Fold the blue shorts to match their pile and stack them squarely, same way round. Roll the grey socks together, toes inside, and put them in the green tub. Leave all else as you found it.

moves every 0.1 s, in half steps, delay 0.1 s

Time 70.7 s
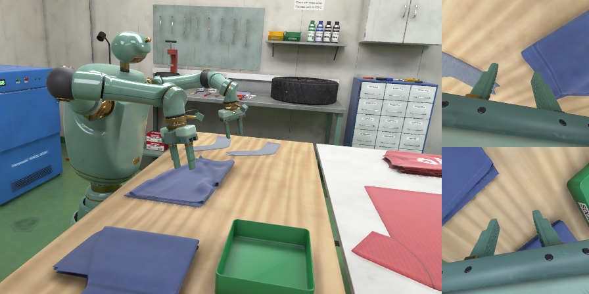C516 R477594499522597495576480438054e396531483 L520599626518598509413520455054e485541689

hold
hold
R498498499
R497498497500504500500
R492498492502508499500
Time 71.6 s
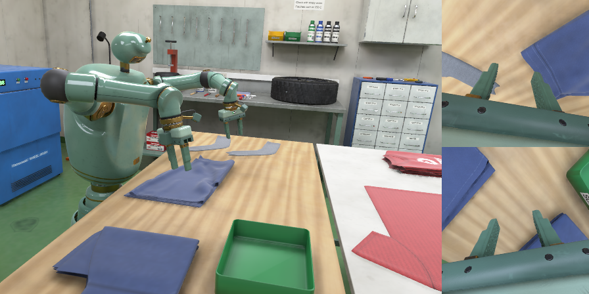C516 R474594496523597496568481430054e392533482 L520599626518598509413520455054e485541689

R475504477509528496500e467518493
R474508481512530495500e465526493
R475514487516532496500e463532492
R475518491520534495500e467538493
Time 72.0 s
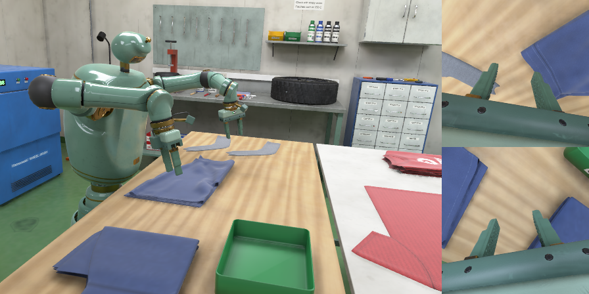C516 R469596491526597499551486415054e385537480 L520599626518598509413520455054e485541689

R479522501522532496500e467546493
R487526511526532497500e477554494
R494530523528532497500e484558498
R502530538530530496500e492564498
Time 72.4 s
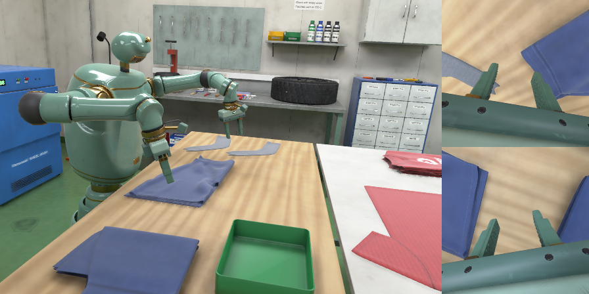C516 R466601492530595510528502404054e378548479 L520599626518598509413520455054e485541689

R511528553534526497500e502568499 Le498500499
R519526567533522499500e518568501
R532520583533518501500e534566503
R538512599532514502500e546566506
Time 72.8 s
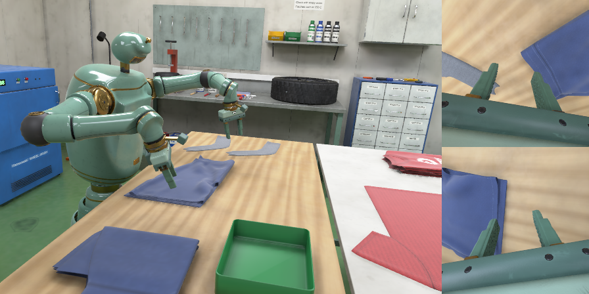C516 R469607505534590527509526404054e378562478 L520599626518598509413520455054e485541689

R541502608531508502500e560558510
R541494619528502503500e569548512
R541486627525498507500e581536515
R535476632519496507500e592524520
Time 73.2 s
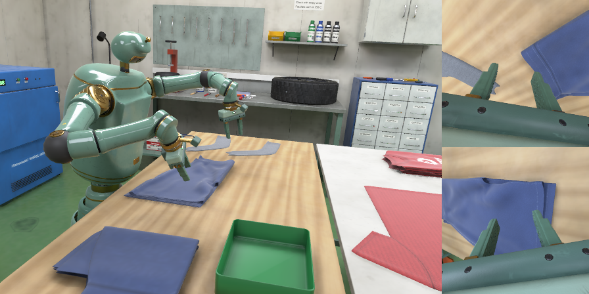C516 R478607530532583545504547412054e391575480 L520599626518598509413520455054e485541689

R526468633515492506500e595506523
R517466629509490506500e595490525
R507466622500490506500e596474530
R497470613494490507500e592460535
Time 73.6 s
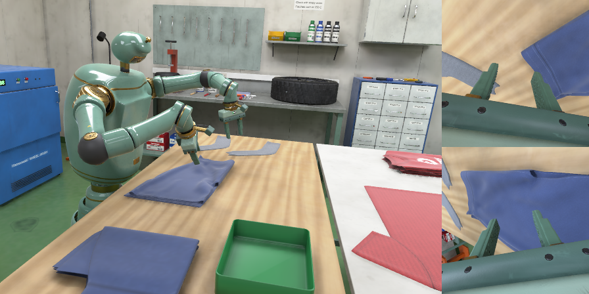C516 R483601559524581554506554416054e412577486 L520599626518598509413520455054e485541689

R489474603488490505500e587448538
R484478589484492504500e578440540
R482484574481494503500e571432544
R480488559475496502500e562424546
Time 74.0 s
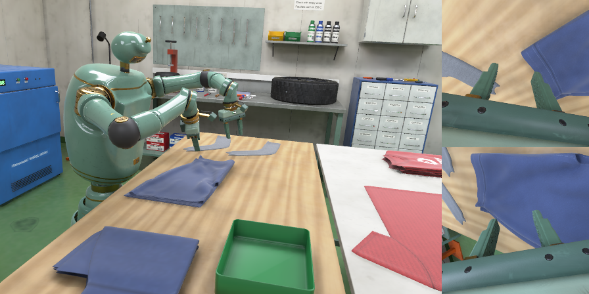C516 R480596581516587546509545411054e432566494 L520599626518598509413520455054e485541689

R480494542473498499500e550420546
R484498529472502497500e538422543
R488500515472504497500e529422545
R490502506472506495500e521424545
